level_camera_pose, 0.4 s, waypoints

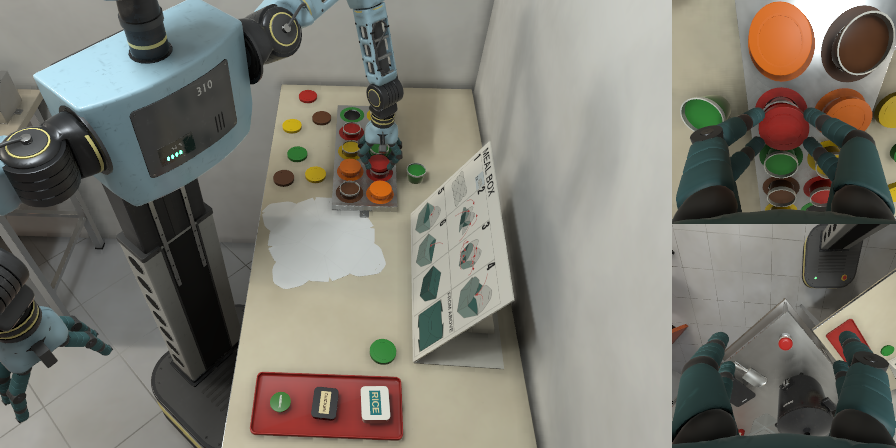R -392 761 367, 0 100 0, 66 0 75, 112, tips 19 -66 131, 19 66 131, -19 66 131, -19 -66 131. L 118 1072 1126, 0 100 0, -100 0 4, 39, tips 19 28 131, 19 -28 131, -19 -30 131, -19 30 131. Base. Camera 1134, 0 76 64, 100 0 0
R402690342500600500566500575112t500500500i500500500m500500500r500500500 L530768531500600500400500504039t500500500i500500500m500500500r500500500 B500500500

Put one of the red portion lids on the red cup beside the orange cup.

L529770531500600500400500504025t500497499i500506499m500507498r500493499
